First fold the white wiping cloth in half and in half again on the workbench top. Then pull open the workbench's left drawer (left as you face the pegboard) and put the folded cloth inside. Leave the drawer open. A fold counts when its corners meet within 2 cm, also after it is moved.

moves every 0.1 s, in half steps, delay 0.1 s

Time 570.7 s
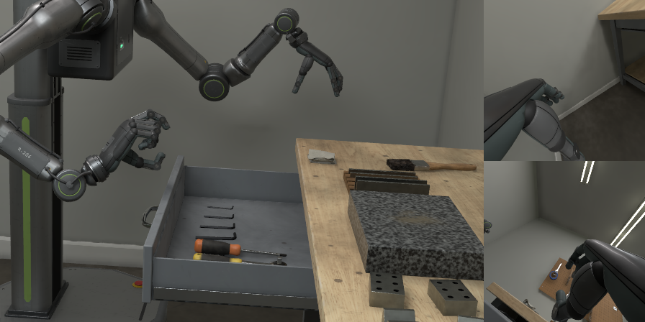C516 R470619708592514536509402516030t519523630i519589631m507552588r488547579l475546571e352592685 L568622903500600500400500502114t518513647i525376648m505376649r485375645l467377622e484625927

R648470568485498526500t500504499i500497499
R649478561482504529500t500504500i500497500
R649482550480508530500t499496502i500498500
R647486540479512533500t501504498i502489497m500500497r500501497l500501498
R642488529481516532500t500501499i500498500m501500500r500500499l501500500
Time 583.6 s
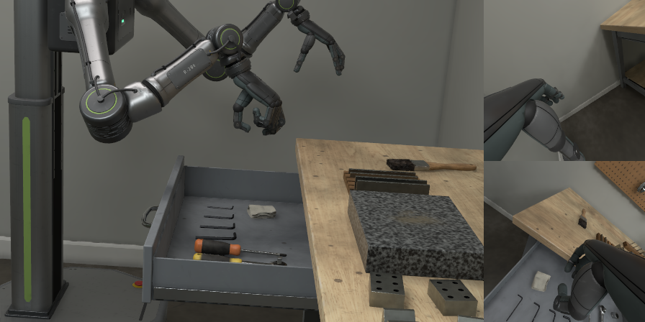C516 R516620730489599500599511498015t521533628i521579630m507552588r488548579l474546571e430603694 L568605903500600500400500502114t518513647i525376648m505376649r485375645l467377622e484607927

hold
hold
hold
hold
hold
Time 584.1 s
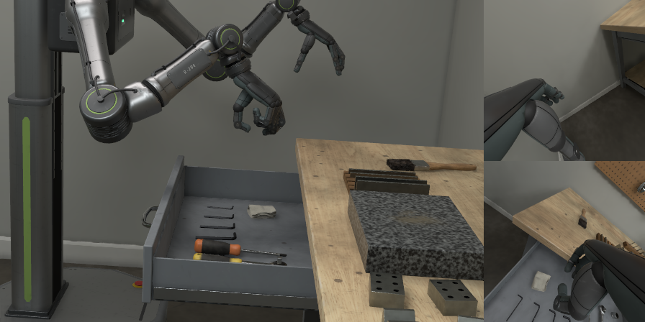C516 R516620730489599500599511498015t521533628i521579630m507552588r488548579l474546571e430603694 L568605903500600500400500502114t518513647i525376648m505376649r485375645l467377622e484607927

done
